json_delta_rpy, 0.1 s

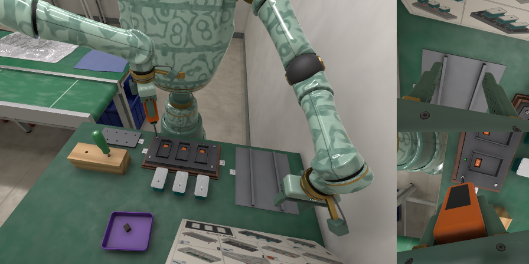R 276 -81 204, 1 1 -100, 94 33 1, 42. L 563 348 140, -1 0 -100, -14 -99 0, 60. Base. Camera 736 70 636, -64 3 -76, -2 100 5

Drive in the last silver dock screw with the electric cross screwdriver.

{"right": {"position": {"x": -0.1, "y": 0.4, "z": -2.2}, "grip": 0.29}}
